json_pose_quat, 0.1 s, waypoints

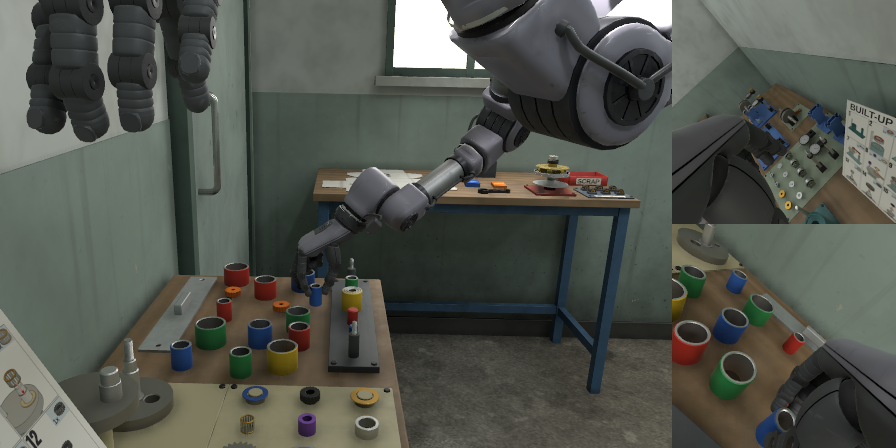R 276 -438 58, 3 -1 -100, 93 -37 3, 17, tips 15 30 124, 22 62 126, 5 62 125, -12 41 58, -27 39 53. L 679 184 465, 0 0 -100, -65 -76 0, 96, tips 15 12 123, 26 -105 124, 5 -106 125, -16 -106 122, -40 -102 103. Base. Camera 731 492 484, -45 -85 -27, -88 47 2
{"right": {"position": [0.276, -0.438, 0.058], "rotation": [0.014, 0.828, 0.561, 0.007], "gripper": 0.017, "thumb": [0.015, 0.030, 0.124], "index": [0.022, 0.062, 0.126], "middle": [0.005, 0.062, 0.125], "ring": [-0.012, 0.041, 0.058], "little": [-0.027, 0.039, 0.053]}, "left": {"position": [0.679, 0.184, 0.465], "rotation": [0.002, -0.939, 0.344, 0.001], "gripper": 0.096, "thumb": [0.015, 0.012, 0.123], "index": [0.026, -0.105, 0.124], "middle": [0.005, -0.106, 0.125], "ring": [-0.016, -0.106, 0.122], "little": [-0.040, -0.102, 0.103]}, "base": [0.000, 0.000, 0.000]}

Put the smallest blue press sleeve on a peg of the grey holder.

{"right": {"position": [0.274, -0.397, 0.070], "rotation": [0.013, 0.803, 0.596, 0.008], "gripper": 0.002, "thumb": [0.020, 0.065, 0.108], "index": [0.020, 0.041, 0.117], "middle": [0.005, 0.046, 0.117], "ring": [-0.011, 0.041, 0.058], "little": [-0.027, 0.039, 0.052]}, "left": {"rotation": [0.002, -0.938, 0.346, 0.000]}}
